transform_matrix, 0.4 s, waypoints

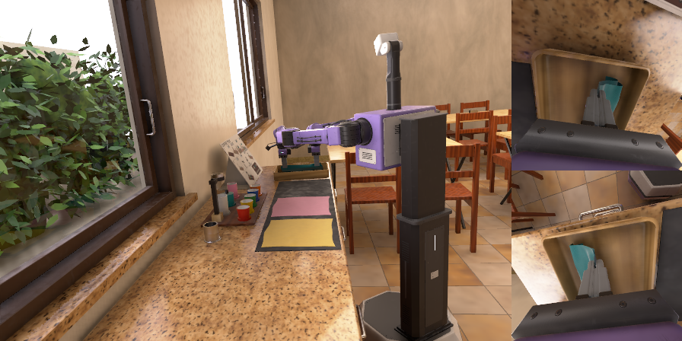R 570 88 69, 18 -12 -98, -80 55 -22, 2. L 679 245 68, 18 -13 -97, 81 -55 22, 2. Base. Camera -1167 1241 543, 89 -39 -23, -42 -90 -10
right matrix: -0.565 -0.804 0.183 0.570 -0.825 0.552 -0.121 0.088 -0.004 -0.219 -0.976 0.069; gripper: 0.002
left matrix: 0.562 0.806 0.183 0.679 0.827 -0.548 -0.127 0.245 -0.002 0.223 -0.975 0.068; gripper: 0.002
base: 0.000 0.000 0.000

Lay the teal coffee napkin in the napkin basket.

right matrix: -0.566 -0.820 0.084 0.546 -0.824 0.564 -0.051 0.105 -0.005 -0.098 -0.995 0.036; gripper: 0.000
left matrix: 0.561 0.823 0.087 0.655 0.827 -0.558 -0.060 0.261 -0.001 0.106 -0.994 0.035; gripper: 0.005
